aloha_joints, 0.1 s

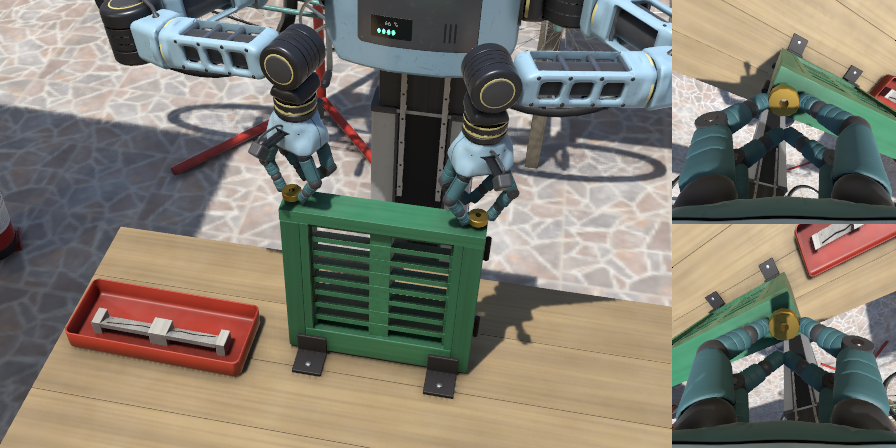R joints 87 42 -76 114 -87 101 7, 414 -124 1104, -1 0 -100, -43 -90 0, 23, tips 18 -19 131, 19 20 131, -19 5 127, -19 -6 127. L joints 95 45 -85 115 -83 96 5, 412 132 1104, 0 -1 -100, 41 -91 1, 23, tips 19 19 131, 19 -20 131, -19 -6 127, -19 6 127. Torso joints 781. Base. Camera 1379 158 1987, -70 -17 -69, -22 98 -2
[1.654, 0.784, -1.482, 2.014, -1.453, 1.671, 0.094, 0.21, 0.019, 0.019, 0.131, 0.019, -0.020, 0.131, -0.019, -0.006, 0.127, -0.019, 0.006, 0.127, 1.518, 0.732, -1.335, 1.990, -1.522, 1.771, 0.129, 0.21, 0.018, -0.019, 0.131, 0.019, 0.020, 0.131, -0.019, 0.005, 0.127, -0.019, -0.006, 0.127, 0.781, 0.000, 0.000, 0.000]

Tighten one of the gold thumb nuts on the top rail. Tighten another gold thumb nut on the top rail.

[1.629, 0.823, -1.454, 2.028, -1.463, 1.692, -0.603, 0.07, 0.019, 0.004, 0.125, 0.019, 0.004, 0.121, -0.019, 0.004, 0.122, -0.019, -0.004, 0.122, 1.523, 0.697, -1.343, 1.952, -1.536, 1.764, 0.800, 0.08, 0.018, -0.003, 0.125, 0.019, -0.004, 0.121, -0.019, -0.005, 0.121, -0.019, 0.003, 0.121, 0.781, 0.000, 0.000, 0.000]
